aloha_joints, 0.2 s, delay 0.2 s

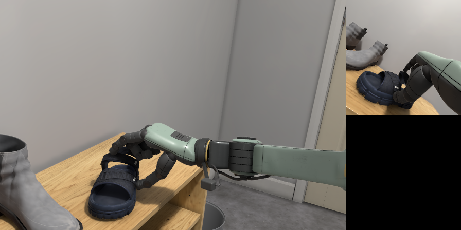R joints 31 2 72 102 -29 -108, 644 -175 79, 70 -2 -71, 71 -2 70, 50, tips 20 9 149, 19 105 150, 8 53 89, -14 48 79. Torso joints 597. Camera 333 566 460, 27 -91 -30, -94 -31 10
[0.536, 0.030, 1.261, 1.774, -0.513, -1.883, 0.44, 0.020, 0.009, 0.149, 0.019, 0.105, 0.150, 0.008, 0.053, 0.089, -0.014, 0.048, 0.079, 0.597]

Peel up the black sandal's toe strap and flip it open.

[0.510, 0.014, 1.362, 1.417, -0.450, -1.516, 0.28, 0.020, 0.022, 0.149, 0.020, 0.088, 0.150, 0.008, 0.053, 0.082, -0.013, 0.048, 0.073, 0.597]
